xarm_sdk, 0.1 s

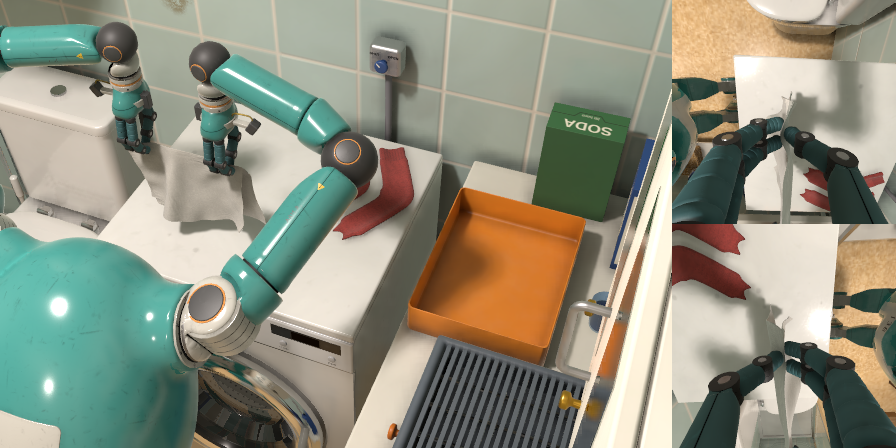R 427 -63 1068, 0 0 -100, -100 0 0, 0, tips 0 -9 145, 12 6 146, -12 8 147. L 425 121 1067, 1 0 -100, 100 -1 1, 0, tips 0 9 145, 12 -8 146, -12 -7 147. Base. Camera -609 -747 2181, 63 28 -72, 38 -92 -3
right.set_servo_cartesian([426.7, -63.4, 1068.1, 179.8, -0.3, -90.1])
right.set_gripper_position(0)
right.move_thumb(0.0, -8.7, 145.0)
right.move_index(11.5, 6.5, 145.7)
right.move_middle(-11.5, 7.6, 146.8)
left.set_servo_cartesian([425.1, 121.1, 1067.2, 179.7, 0.1, 89.6])
left.set_gripper_position(0)
left.move_thumb(0.0, 8.5, 145.4)
left.move_index(11.5, -7.5, 146.4)
left.move_middle(-11.5, -7.4, 146.7)
base.move(0.0, 0.0, 0.0)

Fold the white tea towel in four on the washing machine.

right.set_servo_cartesian([427.0, -63.6, 1067.5, 179.8, -0.3, -90.1])
right.move_thumb(0.0, 20.6, 126.4)
right.move_index(11.5, -15.9, 134.3)
right.move_middle(-11.5, -17.3, 133.7)
left.set_servo_cartesian([425.5, 121.5, 1066.8, 179.7, 0.1, 89.6])
left.move_thumb(0.0, -22.1, 125.6)
left.move_index(11.5, 16.2, 133.5)
left.move_middle(-11.5, 18.1, 132.8)
